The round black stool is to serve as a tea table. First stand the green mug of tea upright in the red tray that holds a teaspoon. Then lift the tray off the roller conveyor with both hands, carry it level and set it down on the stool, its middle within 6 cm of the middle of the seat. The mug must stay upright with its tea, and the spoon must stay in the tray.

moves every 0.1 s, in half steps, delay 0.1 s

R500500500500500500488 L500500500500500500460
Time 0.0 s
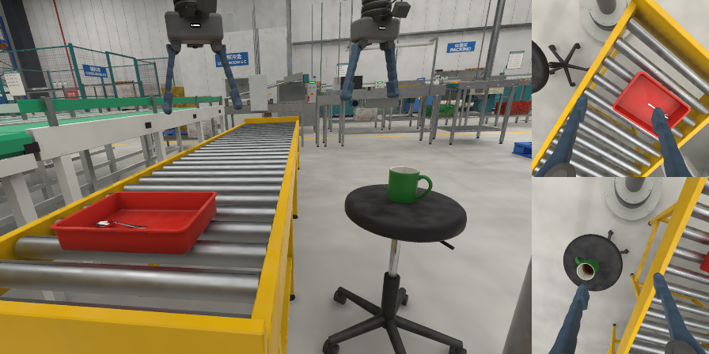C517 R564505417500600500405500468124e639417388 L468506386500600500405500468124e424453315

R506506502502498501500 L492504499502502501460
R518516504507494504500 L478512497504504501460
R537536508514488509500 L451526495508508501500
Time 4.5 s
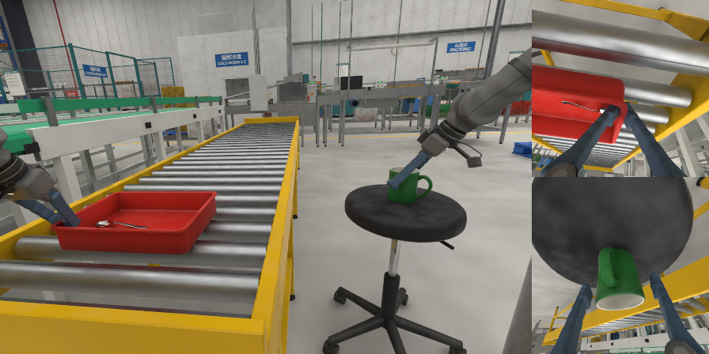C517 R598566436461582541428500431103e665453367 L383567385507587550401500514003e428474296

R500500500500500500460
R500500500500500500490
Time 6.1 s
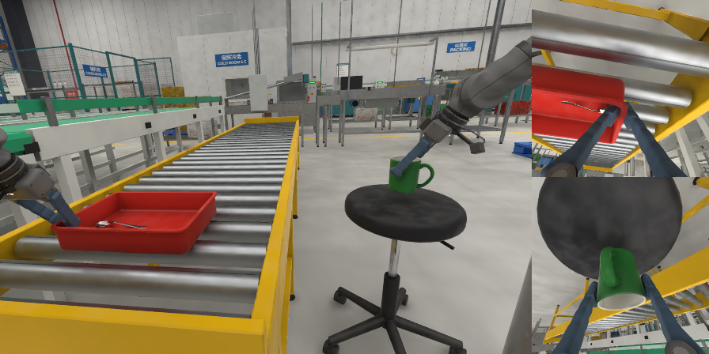C517 R597557435461582541427500431079e669448366 L384567385507587550401500513003e428474294

R451436476500496500500 L557500472
R426422468 L574500465
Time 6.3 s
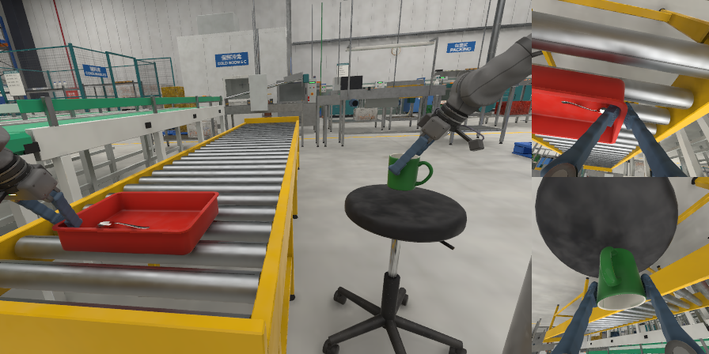C517 R595554434461582541428500431079e670447365 L387567383506587550401500513003e427475288

R408420458500496500500 L587500458
R391426453500496500500e484496516 L596500457
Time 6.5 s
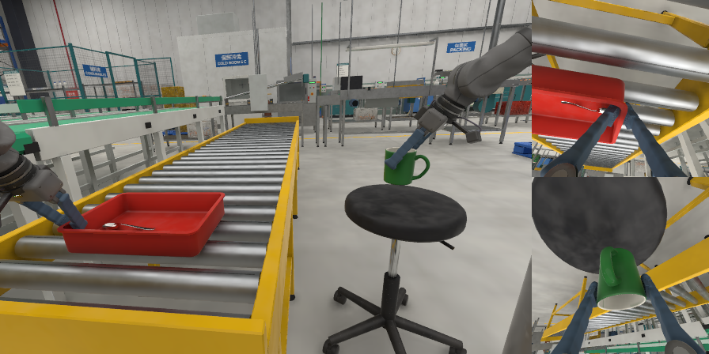C517 R589547431460582541428500430079e671446365 L392567380506587550401499513003e425474280

R382440448500494500500e469506524 L598500456
R375458444499494502500e453518529 L593500458
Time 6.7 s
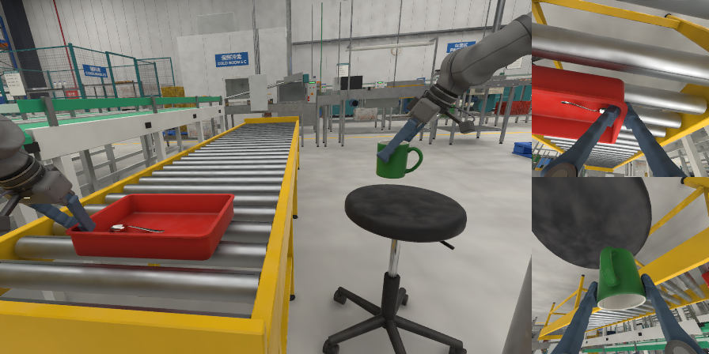C517 R580542428460582540429500429079e669446367 L400567377506587550401499513003e424473273

R371474442501494503500e442530530 L583500463
R370486440e430538530 L564500470501500498500
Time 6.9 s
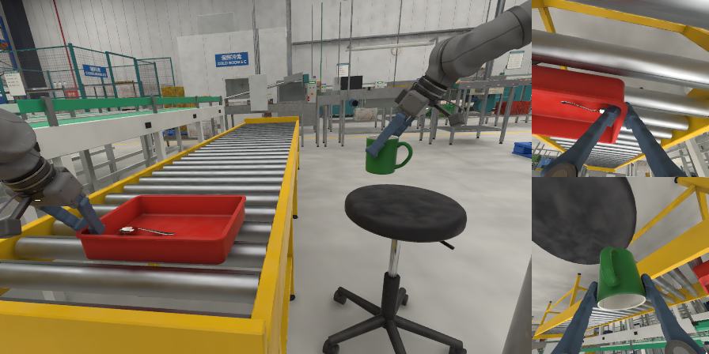C517 R570538423459582540430500428079e664448370 L407567373506587550401499513003e423472268

R368492441500496500500 L547500479
R368494441500494500500 L527498488
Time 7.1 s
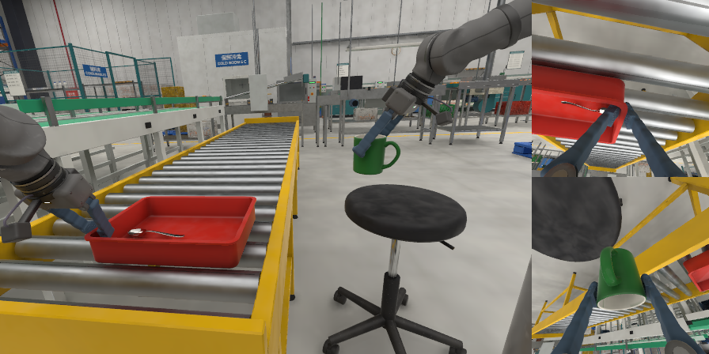C517 R560538418459582540431500427079e658451372 L413567371506586550401500513003e423472265

R368496439
R368498439499494502500
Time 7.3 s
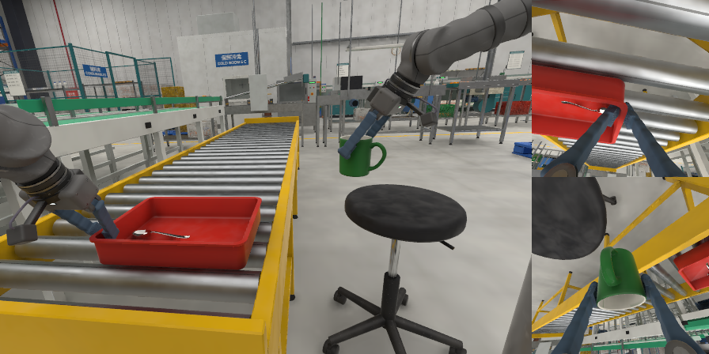C517 R549537414458582539432500426079e651455374 L415567370506587550401500513003e423471265

R368496439e395540521
R368498441499494502500e390536517
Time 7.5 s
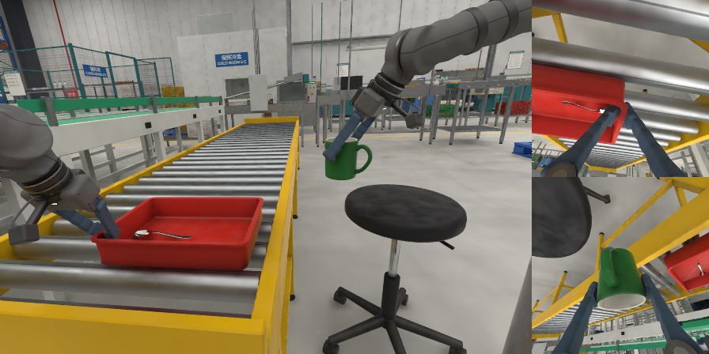C517 R538537409458582538433500426079e643459376 L415567370506587550401500513003e423471265

R368498439e384534514
R368498439500494500500e381532506
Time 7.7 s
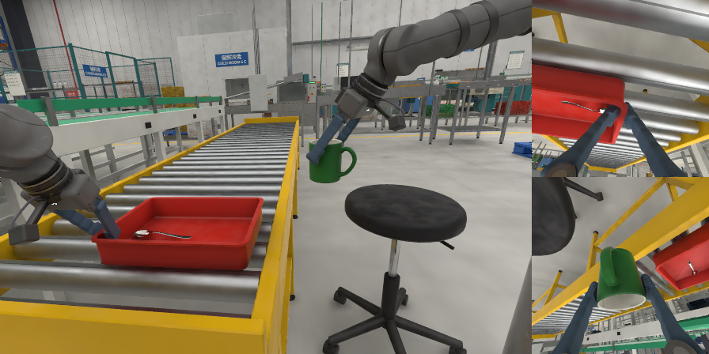C517 R527537404457582538434500425079e633461377 L415567370506587550401500513003e422471265

R368496439e378530501
R368496439500494500500e375526496
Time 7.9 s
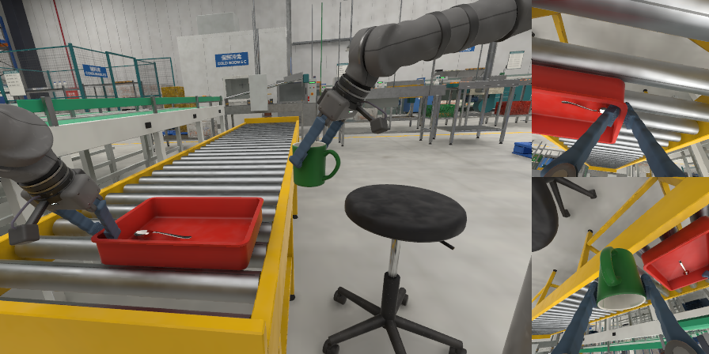C517 R517538400457582537435500424079e624464378 L415567370506587550401500513003e422471265

R368496439e375524490 L500500500500500500500
R368496439499494502500e373520483
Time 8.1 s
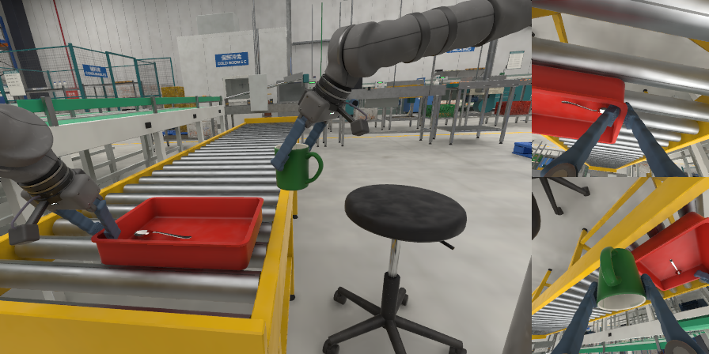C517 R506537395456582536436500423079e613466377 L415567370506587550401500513003e423471265

R368498439e374516475
R370500440500494500500e374514468
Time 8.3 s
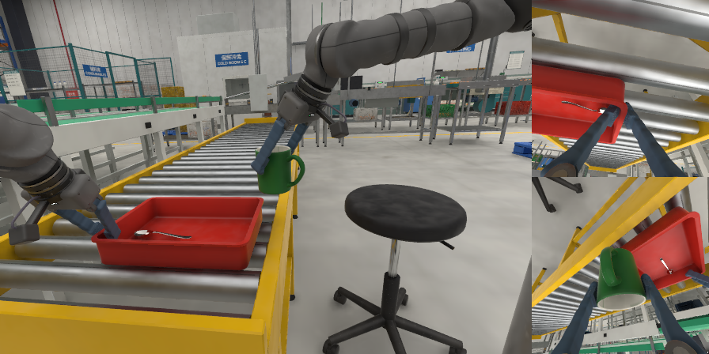C517 R495537390456582536437500422079e603468375 L415567370506587550401500513003e423471265

R372504440e374510460
R382510443500494500500e384510457
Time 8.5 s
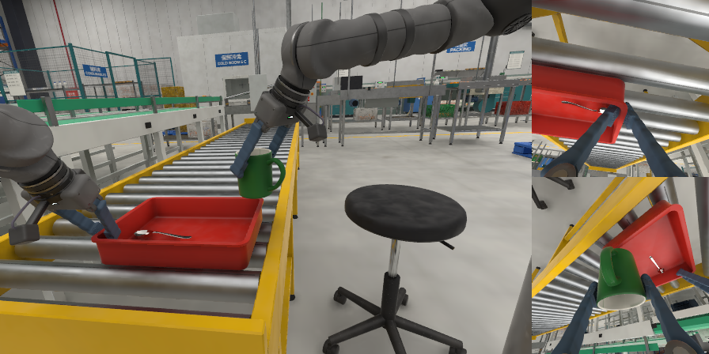C517 R485538385455582535438500421079e593469372 L415567370506587550401500513003e423471265

R396518450e397508455
R424524463e424508461
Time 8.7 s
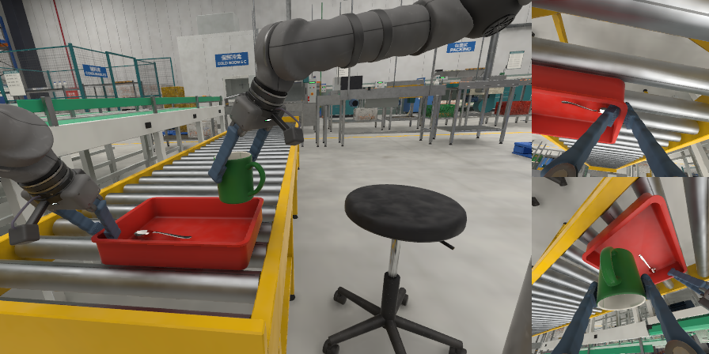C517 R475539381455582535439500421079e583469369 L415567370506587550401500513003e423471265

R451524476
R476516488501498503500
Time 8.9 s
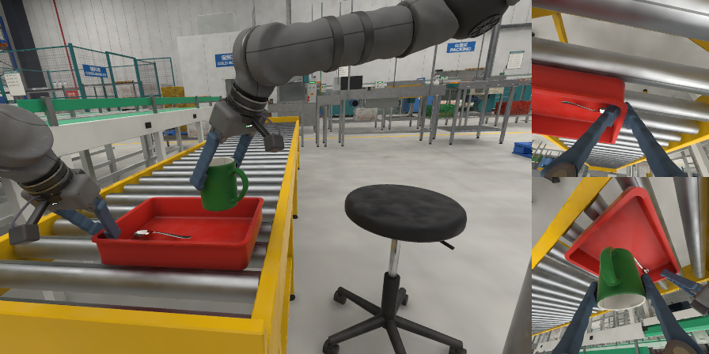C517 R468541378455582534440500420079e578470365 L415567370506587550401500513003e423471265

R491508495
R499502497500498500500
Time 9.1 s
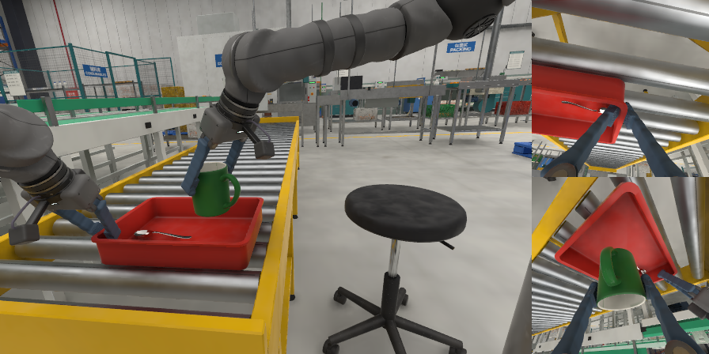C517 R466542377454582534440500420079e577471365 L415567370506587550401500513003e423471265

hold
hold
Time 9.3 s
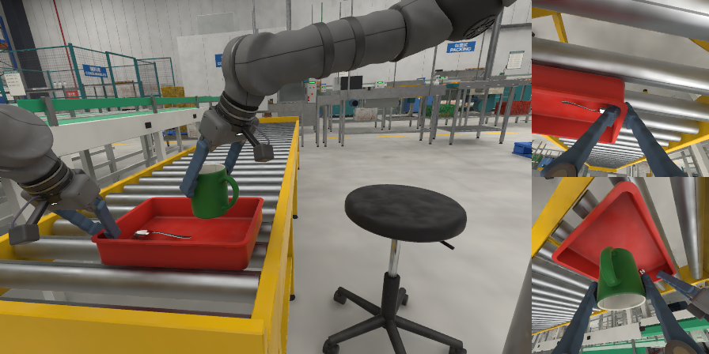C517 R466543377454582534441500420079e577471365 L415567370506587550401500513003e423471265

R500498500
R500504500
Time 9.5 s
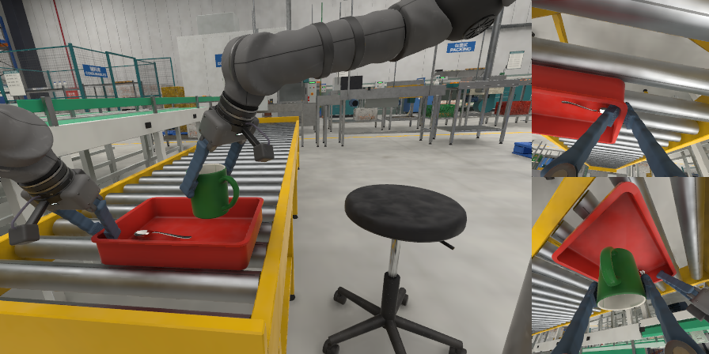C517 R466543377454582534441500420079e577470365 L415567370506587550401500513003e423471265

R500516500
R501538498
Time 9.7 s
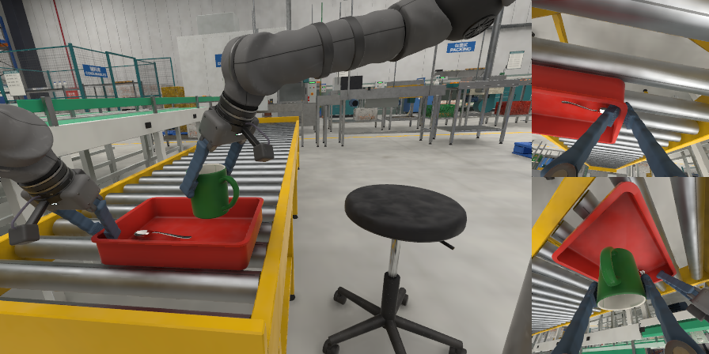C517 R466543377454582534441500420079e577471364 L415567370506587550401500513003e423471265

R501564498
R501576498
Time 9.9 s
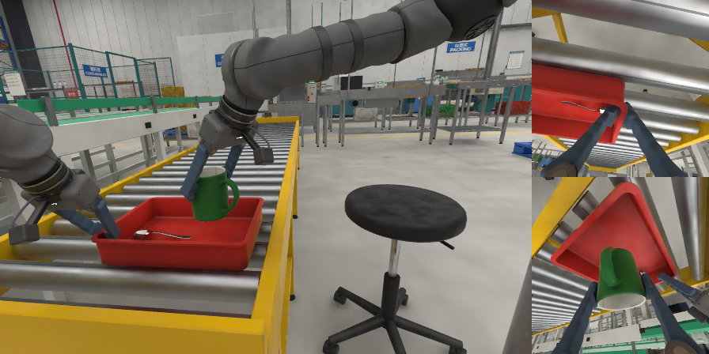C517 R466546377454582534441500420079e576472363 L415567370506587550401500513003e423471265

R501574498e484522470
R501558498e484514476
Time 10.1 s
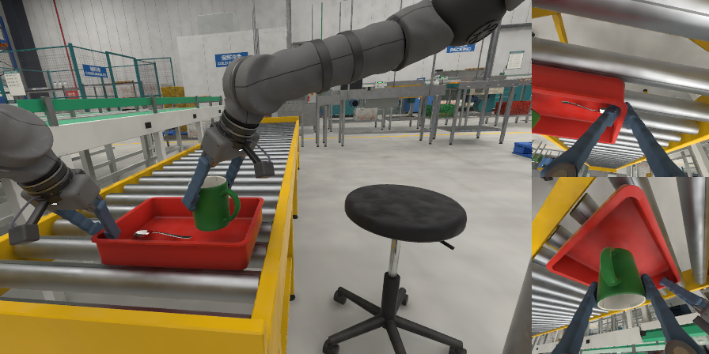C517 R466553377454582534441500420079e575475360 L415567370506587550401500513003e423471265

R503542499
R501526498
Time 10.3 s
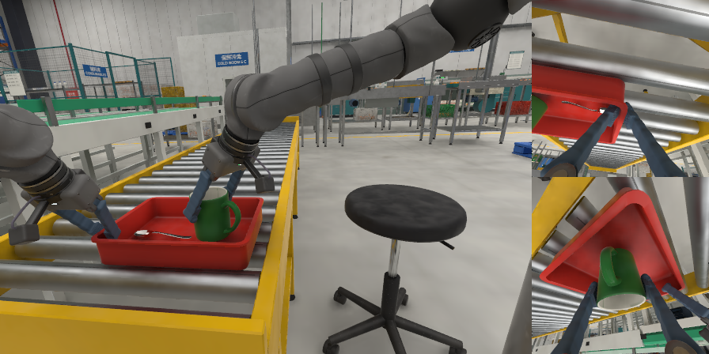C517 R466558377454582534441500420079e574476358 L415567370506587550401500513003e423471265

hold
hold
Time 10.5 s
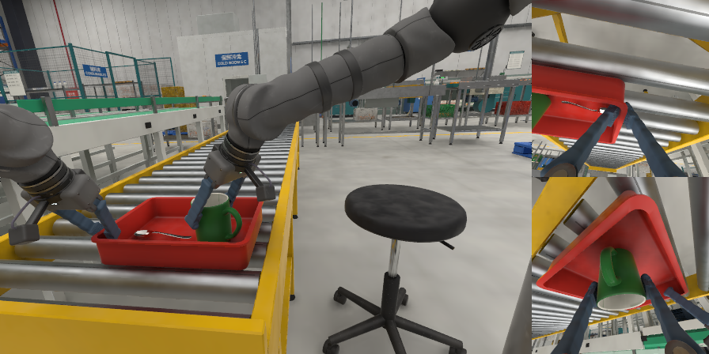C517 R466560377454582534441500419079e574476357 L415567370506587550401500513003e423471265

R502502501
hold
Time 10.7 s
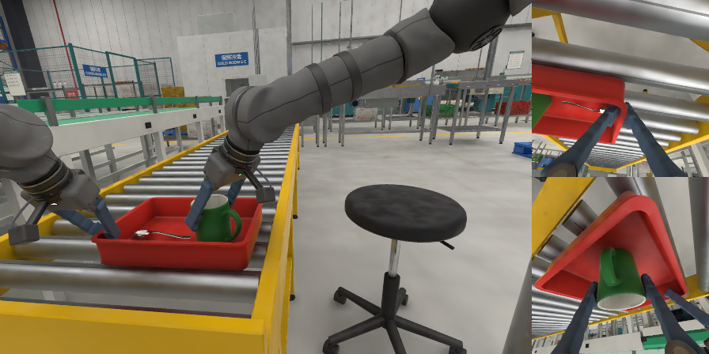C517 R466560376454582534441500419079e574476357 L415567370506587550401500513003e423471265

hold
R500498500
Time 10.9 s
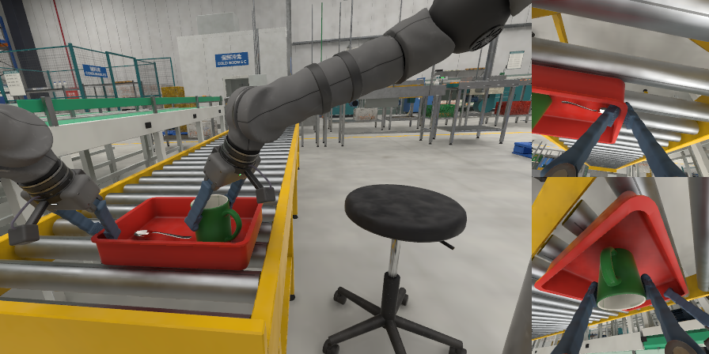C517 R466560376454582534441500419079e574476357 L415567370506587550401500513003e423471265

hold
hold
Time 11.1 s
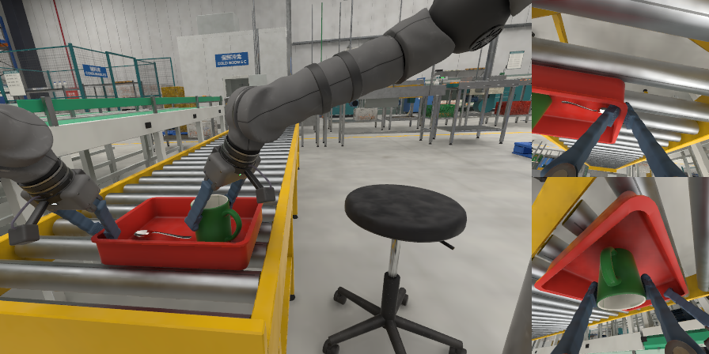C517 R466560377454582534441500420079e574476357 L415567370506587550401500513003e423471265

hold
hold
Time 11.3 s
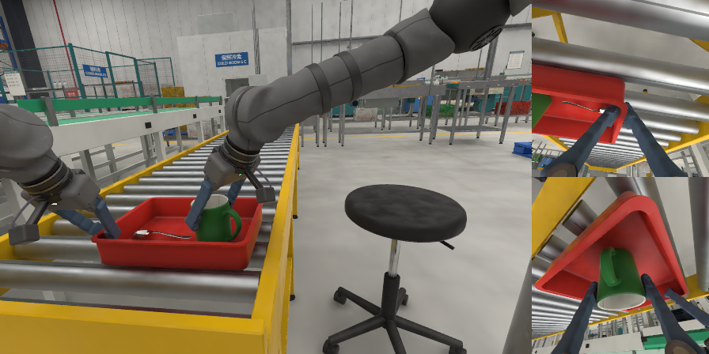C517 R466560377454582534441500420079e574476357 L415567370506587550401500513003e423471265

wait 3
R500498500500500500522
R500500500
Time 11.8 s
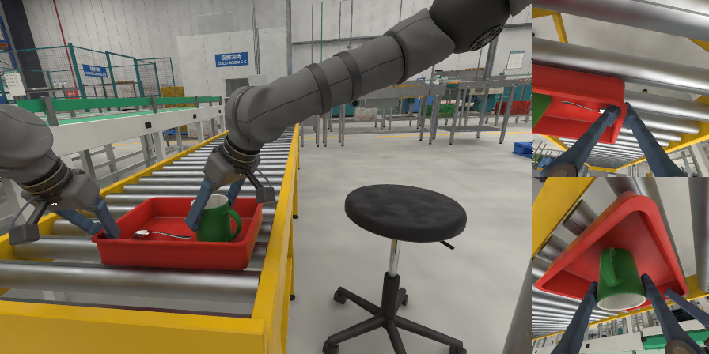C517 R466560377454582534441500420079e574476357 L415567370506587550401500513003e423471265

hold
hold
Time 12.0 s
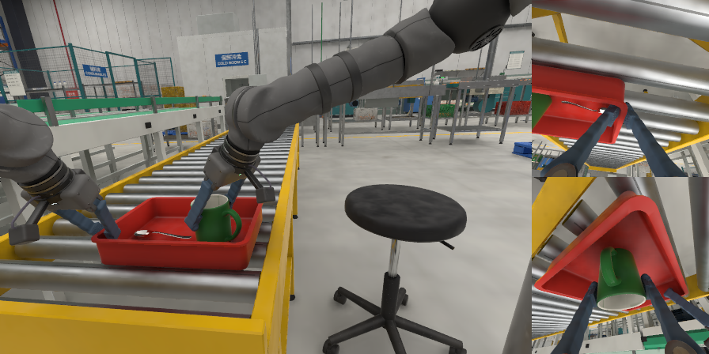C517 R466560377454582534441500419079e574476357 L415567370506587550401500513003e423471265

hold
hold
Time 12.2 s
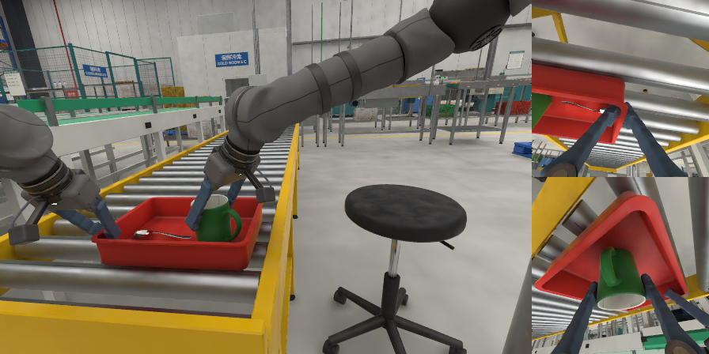C517 R466560377454582534441500419079e574476357 L415567370506587550401500513003e423471265

hold
hold
